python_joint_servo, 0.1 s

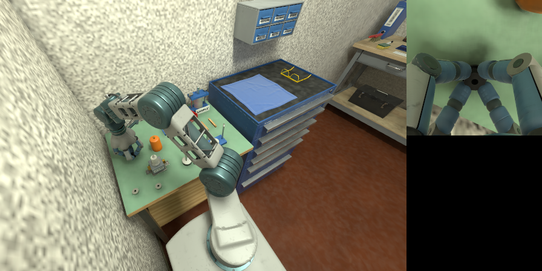R joints 17 -53 36 85 0 59 -136, 580 219 886, 0 0 -100, -99 13 0, 19, tips 0 -18 156, 19 0 157, 0 20 157, -19 0 157. Torso joints 562. Base. Camera 10 127 1533, 59 -31 -74, -46 -89 0
arm.servo_j([0.288, -0.920, 0.630, 1.483, -0.004, 1.025, -2.377])
arm.gripper.move(0.019)
arm.move_thumb(0.000, -0.018, 0.156)
arm.move_index(0.019, 0.000, 0.157)
arm.move_middle(0.000, 0.020, 0.157)
arm.move_ring(-0.019, 0.000, 0.157)
torso.move(0.562)
base.move(0.000, 0.000, 0.000)

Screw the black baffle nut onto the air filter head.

arm.servo_j([0.265, -0.896, 0.551, 1.439, 0.004, 1.155, -2.394])
arm.gripper.move(0.003)
arm.move_thumb(0.000, -0.005, 0.149)
arm.move_index(-0.004, 0.000, 0.143)
arm.move_middle(0.000, -0.004, 0.143)
arm.move_ring(0.004, 0.000, 0.143)
